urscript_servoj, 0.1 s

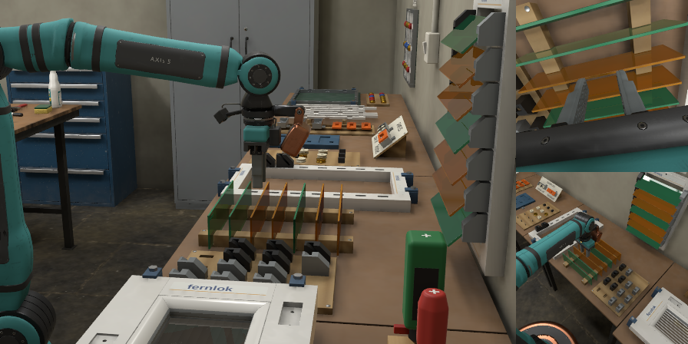R joints 5 -6 106 1 80 13, 593 -40 114, 0 1 -100, 30 95 1, 38. Base. Camera 393 -1343 483, 14 96 -26, 99 -15 -1
servoj([0.0805, -0.1055, 1.8429, 0.0119, 1.3998, 0.2196])
rq_move(167)
set_base([0.000, 0.000, 0.0000])

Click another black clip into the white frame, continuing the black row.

servoj([0.2021, -0.1253, 1.8605, 0.0039, 1.4028, 0.0983])
